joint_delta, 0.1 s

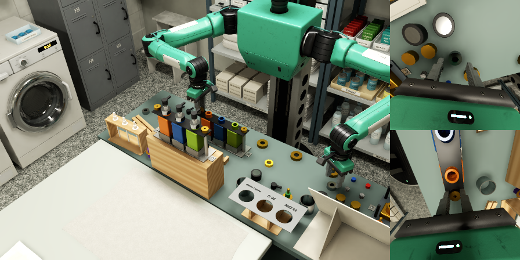R joints 85 30 -80 107 -92 98 -16, 533 -79 136, 0 1 -100, 100 5 0, 23. L joints 107 81 -118 104 -90 78 -7, 498 522 48, 1 0 -100, -50 -87 0, 52. Torso joints 617. Base. Camera 1535 810 1162, -56 -52 -65, -64 77 -7

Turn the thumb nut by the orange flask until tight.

R496500504501495504765494 B500500500
